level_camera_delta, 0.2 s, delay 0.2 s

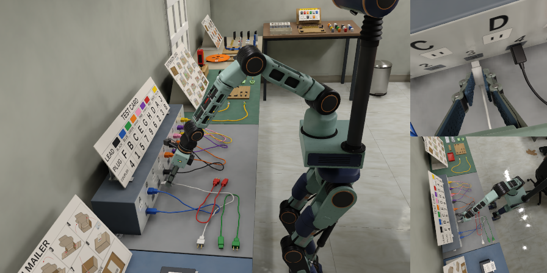R -215 911 1265, -45 89 7, 15 0 99, 20. Base. Camera 968, -3 48 87, 100 7 0

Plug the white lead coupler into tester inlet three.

R490500501500500499480 B500500500
